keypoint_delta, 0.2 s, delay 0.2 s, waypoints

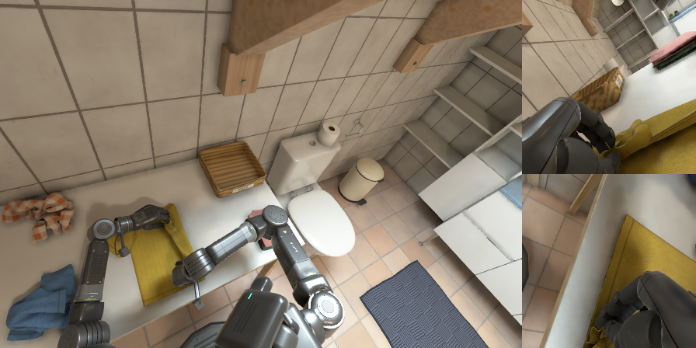R -13 967 271, 41 88 24, -89 44 -11, 0, tips 13 54 119, 22 51 125, 2 57 125, -12 49 122, -28 52 110. L -157 966 471, 46 84 28, -63 54 -56, 2, tips 16 -42 122, 21 -58 124, 4 -59 125, -13 -56 122, -28 -57 110. Base. Camera 994, 18 76 62, 97 -23 0

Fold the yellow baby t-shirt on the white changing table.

R499502499t507522486i498483491m502489495r500500500l500500500 L509502505502498503496503498t500497499i500502499m500500500r500500500l500500500 B500500500
